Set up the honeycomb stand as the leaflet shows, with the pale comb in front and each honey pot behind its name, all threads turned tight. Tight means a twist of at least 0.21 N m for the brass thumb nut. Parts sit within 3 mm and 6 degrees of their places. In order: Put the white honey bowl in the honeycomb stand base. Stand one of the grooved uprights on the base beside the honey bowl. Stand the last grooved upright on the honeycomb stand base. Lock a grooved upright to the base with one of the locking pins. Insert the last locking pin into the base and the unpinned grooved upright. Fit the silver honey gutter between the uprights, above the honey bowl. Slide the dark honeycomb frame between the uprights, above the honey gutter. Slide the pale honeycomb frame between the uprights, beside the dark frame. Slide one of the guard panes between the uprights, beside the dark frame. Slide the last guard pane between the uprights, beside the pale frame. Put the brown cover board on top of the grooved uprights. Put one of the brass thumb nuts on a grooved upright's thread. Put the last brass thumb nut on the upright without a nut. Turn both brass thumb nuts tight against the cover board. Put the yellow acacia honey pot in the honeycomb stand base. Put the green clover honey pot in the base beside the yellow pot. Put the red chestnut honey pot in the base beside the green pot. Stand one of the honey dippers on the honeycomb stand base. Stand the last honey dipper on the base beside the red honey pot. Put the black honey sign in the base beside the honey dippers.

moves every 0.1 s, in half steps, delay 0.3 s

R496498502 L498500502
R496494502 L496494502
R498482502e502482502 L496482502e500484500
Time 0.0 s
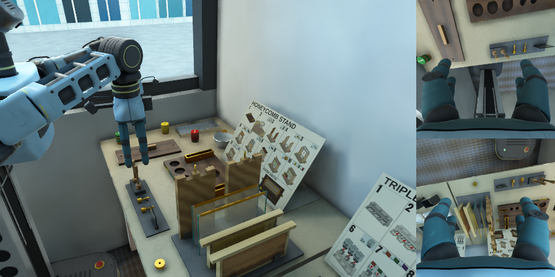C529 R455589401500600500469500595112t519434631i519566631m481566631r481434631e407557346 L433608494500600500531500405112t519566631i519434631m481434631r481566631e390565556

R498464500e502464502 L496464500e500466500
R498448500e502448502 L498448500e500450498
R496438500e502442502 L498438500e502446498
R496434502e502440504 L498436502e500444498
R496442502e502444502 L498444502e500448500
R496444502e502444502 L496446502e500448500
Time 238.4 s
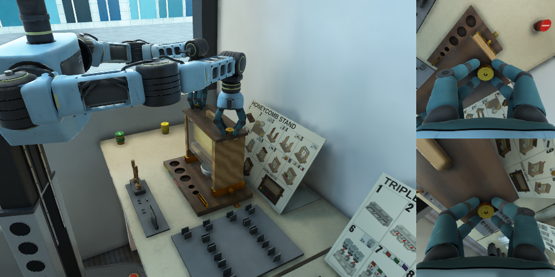C529 R517610465500600500600500505019t518482631i519518631m481518631r481482631e472550404 L489610521501600500504500600019t518518631i519482631m481482631r481518631e422568557

R498500498500456500500t500505500i500495500m500496500r500505500 L498498498500456500500t500494500i500505500m500505500r500495500
R498498498500478502500t500505500i500495500m500496500r500505500 Lt500495500i500505500m500505500r500495500
R496498498500494500500t500505500i500495500m500496500r500505500 Lt500494500m500505500r500495500
R496500496500506500500t500505500i500495500m500501500r500505500 L498500498500506500500t500495500i500505500m500505500r500495500
R498500496500528500500t500505500i500495500r500499500 L498500496500526500500i500505500m500506500r500495500
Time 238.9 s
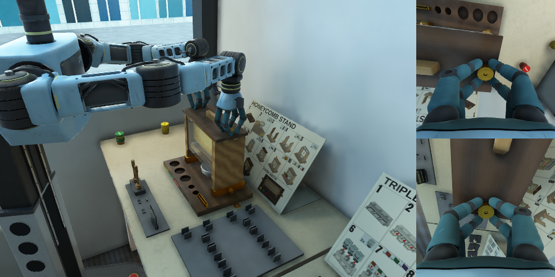C529 R518610465500600500577500564008t518488631i519512631m481514631r481488631e472551403 L489610521500600500444500583007t518511631i519488631m481488631r481512631e422569557

R498500496502554500500t500504498i500494497m500493497r500507497 L498500496500552500500t500498499i500503499m500503499r500498499
R498500498502588500500t500511493i500483490m500480491r500518490 L498500498502586500500t500489495i500514493m500515493r500486493
R498500496500614500500t500518489i500473483m500471485r500528484 L498500498502614500500t500482490i500525485m500525485r500475485
R498498496500630500500t500518489i500473482m500472484r500528482 L498498498502630500500t500476486i500533477m500533477r500466477
R496496496500636500500t499519489i500473481m500473482r500527481e498492506 L498498498500636500500t499480487
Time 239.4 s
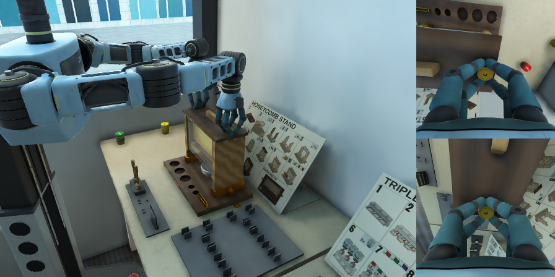C529 R517610465500600500586500550000t519494631i519507631m481510630r481493630e472551403 L489610521500600500457500590000t519506632i519492632m481493632r481508632e422569557

R496496496500638498500 L496496498500638500500m500527480r500469478
R496496496500638498500i500472480 L496498496500638500500t498483489r500468477
R496496496500638498500 L496498496500638500500
R496496496500638500500 L496498496502638500500
R496496496500640500500 L496498498502638500500
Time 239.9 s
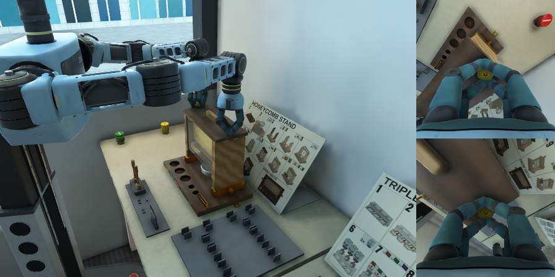C529 R518610465500600500590500457000t520497629i519504629m481505629r481499628e472550404 L489610522500600500550500587000t520498628i519493631m481500629r481506631e422568557

R496496496500640500500 L496498498500638500500
R496496496500638498500 L496500498500638500500
R496496496500638498500 L496500498500638500500
R496496496500638500500 L496500498500638498500r500466475
R496496496500638500500 L498500498500638500500t498485490i500536475
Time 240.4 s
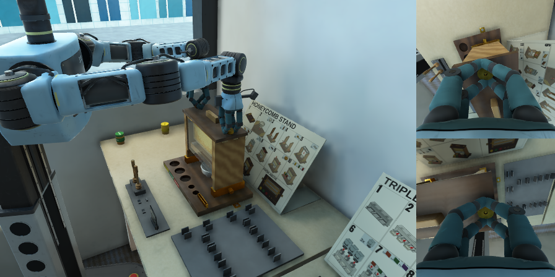C529 R518610465500600500509500400000t520497629i519503629m481504629r481499629e472549404 L489610521500600500600500502000t520498628i519491632m481500628r481507632e423566558

R496498496500638500500 L498500498500638500500
R496496496500638500500 L498500498500638500500
R496496496500640500500 L498500498500638498500
R496496496500640500500 L498500498500638498500
R496498498500638500500 L498500498502638498500m500524482e504488500
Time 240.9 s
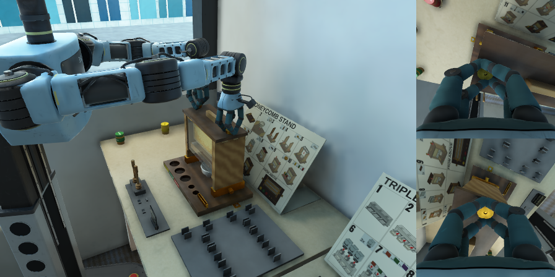C529 R518610465500600500420500440000t520496630i519503629m481504629r481499629e472548404 L489610521500600500553500415000t520497627i519491632m481501628r481509632e422565558

R496498496500638500500 L498500498502638500500
R496498496500638500500t498521487m500472481e496492508 L498500498500638500500
R496498496500632500500m500471480 L498500498500630500500
R496498496500594500500 L498500498500592500500t499487492
R496496496502550500500r500522483 L498500496500550500500m500522484r500463474
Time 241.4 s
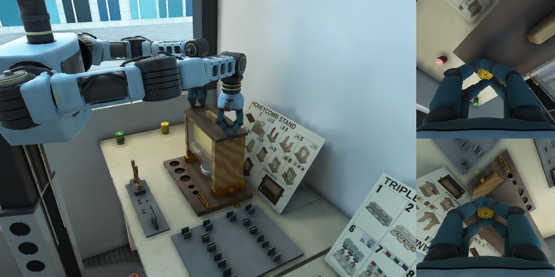C529 R518610465500600500404500529000t520495630i519503629m481506630r481500628e471548404 L489610521500600500465500406000t520497627i519489633m481502627r481509633e422564558

Rm500468478
Rr500520485 L498502496
Lm500520485
R496498496500506500500m500466477 L498502496500504500500
R496498496500526500500 L498502496500524500500
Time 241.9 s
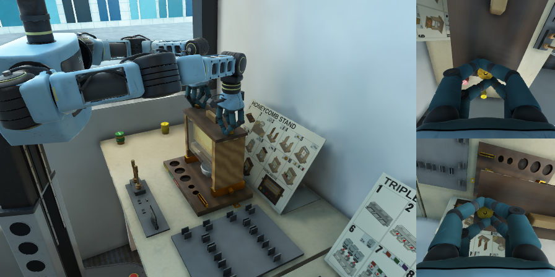C529 R517610465500600500438500579000t519494631i519503629m481511631r481504626e471546404 L489610522500600500417500443000t520495626i519488633m481504626r481511633e422563558

R496498496500546500500 L498502496500546500500
R498498496500548500500 L498502496502550500500
R498498494500538498500 L498502496502538500500t498489493
Ri500474481 L496502496502520500500
R498498492500510500500 L496502496500510500500
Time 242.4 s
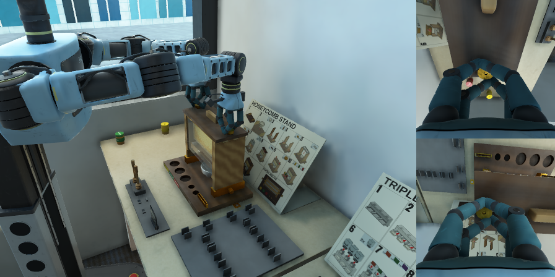C529 R517610466500600500451500587000t519496630i519502629m481511632r481504625e471546404 L489610522500600500410500457000t521495626i519488633m481505626r481512633e422563558

R498498492500504500500
hold
hold
Rt499522487i500475482m500465477r500518486 Lt499489493m500519486
Rt499515491i500483489m500473484r500510493 Lt499497497i500529482m500510492r500470482
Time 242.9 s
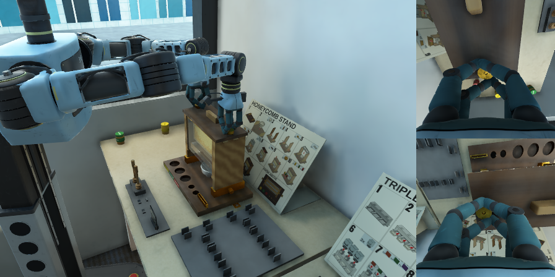C529 R517610466500600500463500593000t519494631i519501628m481512632r481505625e471546404 L489610522500600500405500469000t521495626i519488633m481505626r481512633e422563558

Rt499500498i500502499m500491495r500492502 Lt498511503i500510494m500492502r500489494
Rt499490500i500515503m500504499r500479506 Lt498518505i500496498m500479505r500504498
Rt499489501i500517503m500505499r500478506 Lt499520506i500494499m500478506r500505498
Rt499489501i500517503r500475507 L496502496t499526507i500496499m500475508r500504499
R498500490t500493501i500508501r500473508 Lt498529507m500471509
Ri500502500r500471508 Lt498529507i500499500m500469509
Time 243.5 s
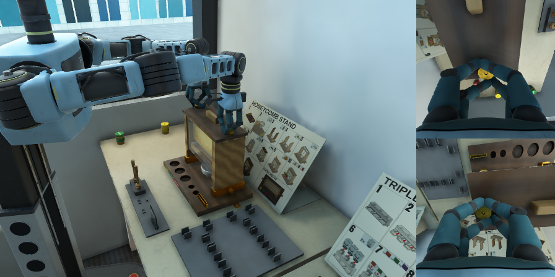C529 R517610466500600500463500593002t519489630i519507629m481515631r481503624e471546404 L489610522500600500405500469000t521497624i519485632m481504623r481515632e422563558

Rt500499500r500480504 Lt498510502m500490502
Rt500502500r500499500 Lt499499499i500501499m500503499r500498499
Rr500507499 Lt500488497i500511496m500517495r500489496
Rt500502500r500509499 Lt500481494i500522491m500527490r500478490
Lt500479492i500527486m500530485r500473485
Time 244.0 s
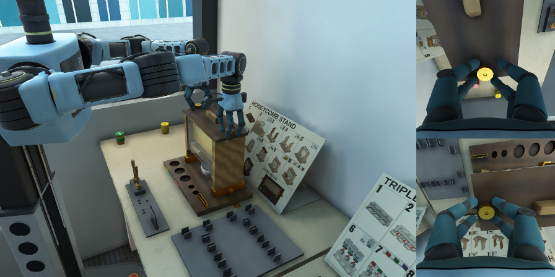C529 R517610465500600500463500593021t518480631i519518631m481518631r481473632e471546404 L489610521500600500405500469027t518526632i519483631m481477632r481517631e422563558

Lt500503502i500491503m500492503r500511503
R496494496t500496500i500504500m500504500r500497500 L496492496t500514505i500479505m500479506r500523506
R494478496 L496474496500498500500t500525504i500468504m500467505r500534505
R496458494500496500500 L496450498500492500500t500516501i500474501m500477502
R496440484502488498500m500502500 L498416500500470500500t500507500i500491500m500491500r500510500
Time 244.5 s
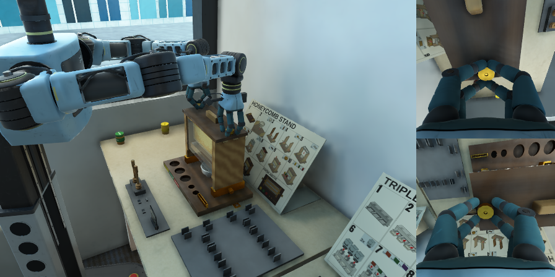C529 R518610465500600500463500593020t518482631i519518631m481518631r481481631e471546404 L489611522500600500405500469005t519512629i519492628m481493627r481507627e422563558

R494436470502478498500 L494388504500446500500i500501500r500499500
R488452448502468496500 L490368516500420500500t500498500i500505500m500503500e508446500
R484476424502460496500 L484366528500406500500m500502500
R479508400504446494500 L480384548500402500500r500498500e480424510
R477536382506430494500 L476412562500402502500e470438514
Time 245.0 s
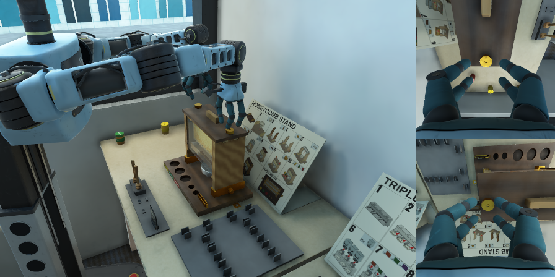C529 R517601463501600501456500590027t518478631i519522631m481522631r481478632e472541401 L489596522500600500413500451047t519531631i519468631m481469631r481532631e423560558

R473558370508416494500 L477448580500402502500e460458518
R471572366510410494500 L477478590500400502500e458484518
R471578366510408496500 L481508596502398500500e460504518
R473580368510412498500 L485530594502396500500e462512516
R475576378510422498500 L489546588502396500500e466516514
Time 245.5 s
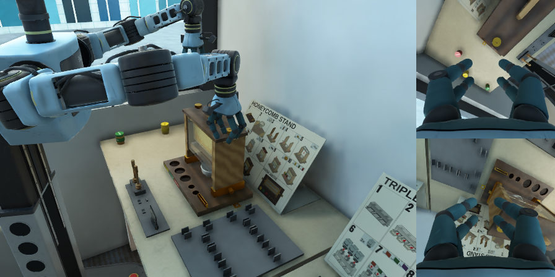C529 R512607438505600508416500554027t518478631i519522631m481522631r481478632e472540368 L484575537500600499476499403043t519529631i519470631m481470631r481530631e416546562

R477570388508436500500 L493554584502394500500
R481554412506456500500 L494560578502394500500
R486538434504472500500 L496564574502394500500
R492520464502486500500 L498568568502394498500
L498570566502394498500
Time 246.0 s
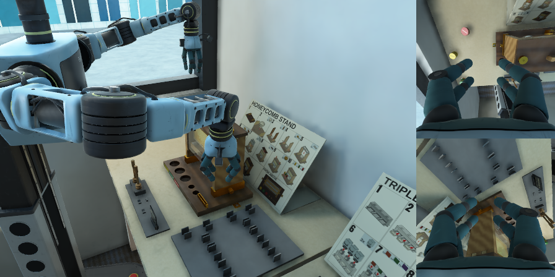C529 R508622413501599517400500502027t518478631i519522631m481522631r481478632e463549344 L482584556500600500552500414043t519529631i519470631m481470631r481530631e409549565

L496572562502394496500
L494574560504394496500
L492576556506394496500
L488576554508394496500
L484578550508394496500
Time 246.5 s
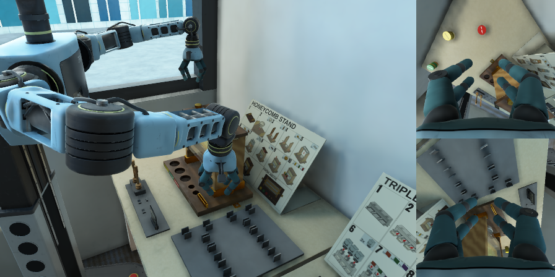C529 R507625409499598518400500496027t518478631i519522631m481522631r481478632e461550341 L482600571501600500597499477043t519529631i519470631m481470631r481530631e405553566

L478580548510396498500
L470580544510396498500
L462582540510394500500
L452580536510394502500
L442582532510394504500
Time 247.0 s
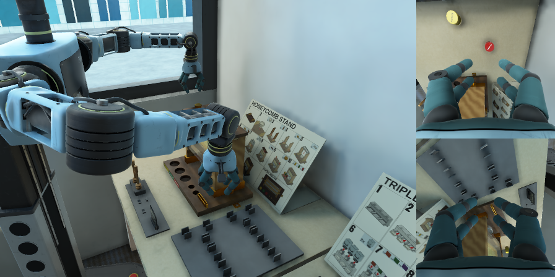C529 R507625409499598518400500496027t518478631i519522631m481522631r481478632e461550341 L479617582499600507585497553043t519529631i519470631m481470631r481530631e403557567

L432582528508394504500
L424582526506394504500
L414584525504394504500
L406586525502396504500
L402588521502402504500
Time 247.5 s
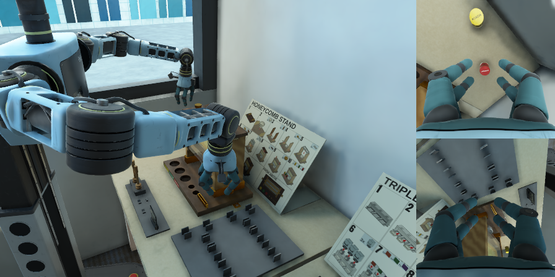C529 R507625409499598518400500496027t518478631i519522631m481522631r481478632e461550341 L466635590490599509521493598043t519529631i519470631m481470631r481530631e400560567

L404586517500412502500
L422572512500432500500
L444556506500454500500
L470532502500476500500
L488514500500490500500
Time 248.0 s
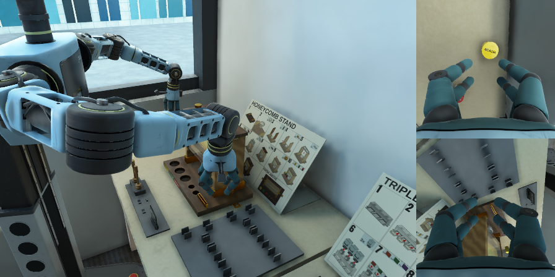C529 R507625409499598518400500496027t518478631i519522631m481522631r481478632e461550341 L448652594484599501458492590043t519529631i519470631m481470631r481530631e394562567

L496502498
hold
hold
hold
hold
R500500498
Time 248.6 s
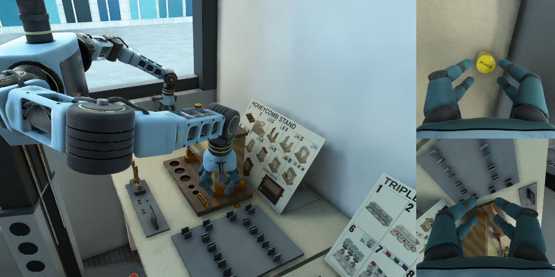C529 R507625409499598518400500496027t518478631i519522631m481522631r481478632e461550341 L443658595484599498444492583043t519529631i519470631m481470631r481530631e393563567

R500502498
R500502498
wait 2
L494516498
L490536498
L488550498
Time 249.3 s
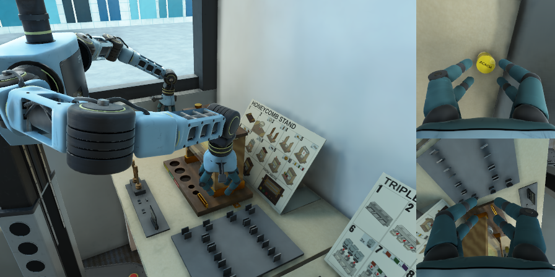C529 R507625409499598518400500496027t518478631i519522631m481522631r481478632e461550341 L443658595484599499444492583043t519529631i519470631m481470631r481530631e393563567

L490548496t500494500i500506500m500506500r500494500e520516494
L492534496t500488500i500512500m500512500r500488500
L496518498502500498500t500488500i500512500m500512500r500488500
Lt500497499i500504499m500504499r500496499
Lt500494498i500510497m500510497r500490497
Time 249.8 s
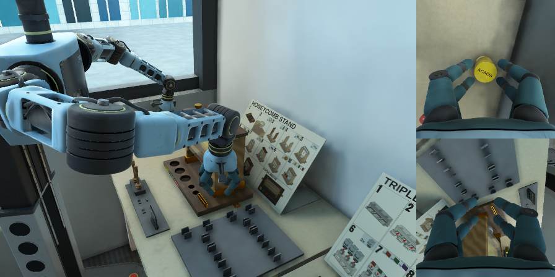C529 R507625409499598518400500496027t518478631i519522631m481522631r481478632e461551341 L441667595484599498444492583032t519524631i519475631m481475631r481525631e396567567

Lt500489495i500516493m500518493r500483493
Lt500487495i500519492m500521492r500480492
hold
hold
L502490480500502500500
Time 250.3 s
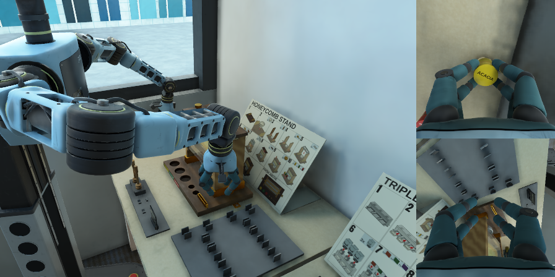C529 R507625409499598518400500496027t518478631i519522631m481522631r481478632e461551341 L441668595485599499444492583018t519517630i519482630m481481630r481518630e396567567

L508482458500510500500
L518476422500536500500
L525476394500566500500
L527478382500590500500t499488496i500519493m500520492r500480492
L523482382500602500500t499487495i500520492m500521491r500479491
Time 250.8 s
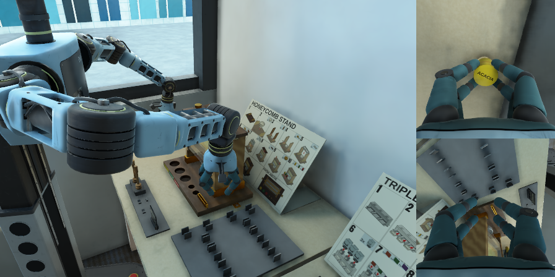C529 R507625409499598518400500496027t518478631i519522631m481522631r481478632e461551341 L442667591485599500447492584018t519517630i519483630m481481630r481518630e395566567

L519484392500608500500
L517486398500610500500m500522491
L515486404500610502500
L515486408500610502500
L513486410498610502500
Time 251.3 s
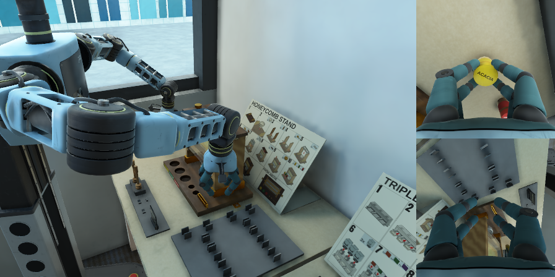C529 R507625409499598518400500496027t518478631i519522631m481522631r481478632e461551341 L448663566489599511521491597018t519517630i519483630m481481630r481518630e392563567

L513488410498610500500
L511488410498610500500e518502498
L513486410500610500500
L513484406500610500500
L515484402500610500500
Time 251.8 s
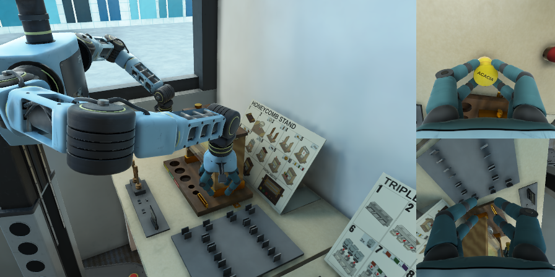C529 R507625409499598518400500496027t518478631i519522631m481522631r481478632e461551341 L452660546500599516586492550018t519517630i519483630m481482630r481518630e394564567

L519484394500608500500
L527484388500604500500
L537490392498584500500
L543498406498562500500
L534516438498534500500
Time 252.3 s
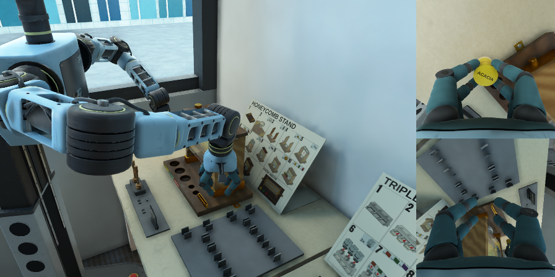C529 R507625409499598518400500496027t518478631i519522631m481522631r481478632e461551341 L456657527511599512597492478018t519517630i519483630m481482630r481518630e399566566

L518528468
L502526490500504498500
L496514500
hold
hold
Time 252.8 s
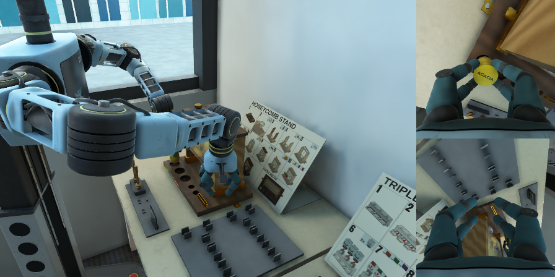C529 R507626408499598518400500496027t518478631i519522631m481522631r481478632e461551341 L463660512514599507583493445018t519517630i519483630m481482630r481518630e411572561

hold
Lt500488496m500522490
hold
hold
L500498500
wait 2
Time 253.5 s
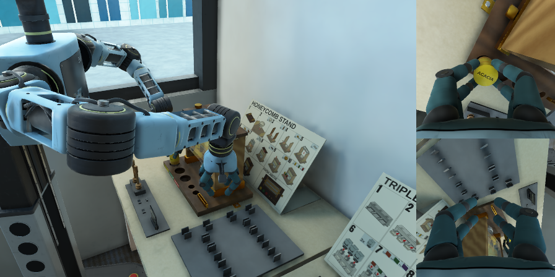C529 R507625408499598518400500496027t518478631i519522631m481522631r481478632e461551341 L463661512514599507583492445017t519516630i519483630m481482630r481518630e412573561

L498498500
Le506492500
hold
L498500500498500502500
L498500500498498506500
L498502500496498508500
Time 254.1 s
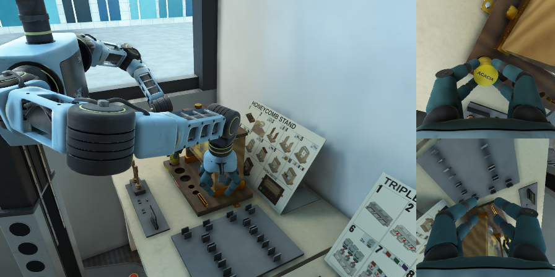C529 R507625408499598518400500496027t518478631i519522631m481522631r481478632e461551341 L463661512514599507583492445017t519516630i519483630m481482630r481518630e412572561

L498504500498498506500
L498506500
L496508500
L496510500
L498512500
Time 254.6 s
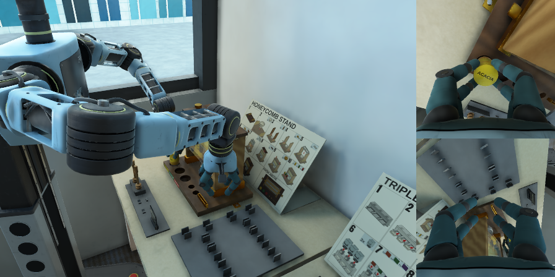C529 R507625408499598518400500496027t518478631i519522631m481522631r481478632e461551341 L463662512510599506584494446017t519516630i519483630m481482630r481518630e413572561

L498512500
L500512500t499489496i501519492m501522490r501479491
L498512500
L498512498i501519492m501522490r501479491
Li501519492m501522490r501479491
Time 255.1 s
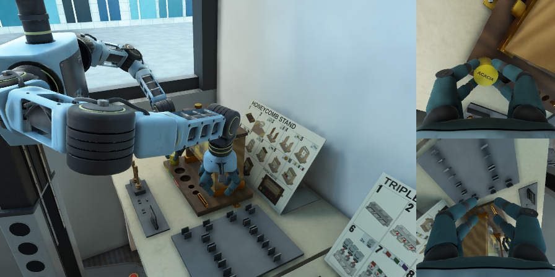C529 R507625408499598518400500496027t518478631i519522631m481522631r481478632e461550341 L463665512510599506584494446017t519516630i519483630m481482630r481518630e413573560

L498504498i501519492m501522490r501479491
Li501519492m501522490r501479491
Li501519492m501522490r501479491
Li501519492m501522490r501479491
Li501519492m501522490r501479490
L498502500t499494498i501510497m501512496r501489496
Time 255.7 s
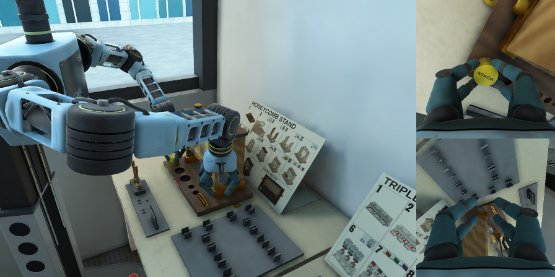C529 R507625408499598518400500496027t518478631i519522631m481522631r481478632e461550341 L463666512511599506584494446019t519517630i519482630m481481630r481519630e414574560

Lt500501500i500501500m500501500r500500501
Lt500502500i500498500m500498500r500502500
Lt500504500i500496500m500496500r500504500
Lt500506500i500494500m500494500r500506500
Lt500507500i500493500m500493500r500506500
R498498500 Lt500505501i500495501m500496501
Li500498501
hold
Lm500501500
L498494500
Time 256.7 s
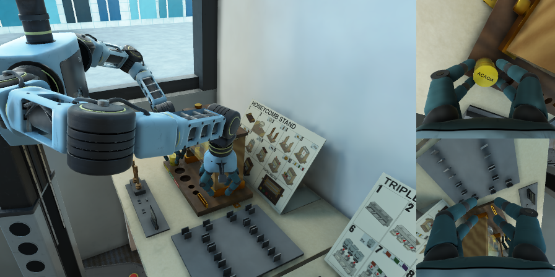C529 R507625408499598518400500496027t518478631i519522631m481522631r481478632e461551341 L463667512510599506584494446036t519526631i519474631m481473631r481526631e414574560

L496484500
L496474498
L496472498
L496476498
hold
hold
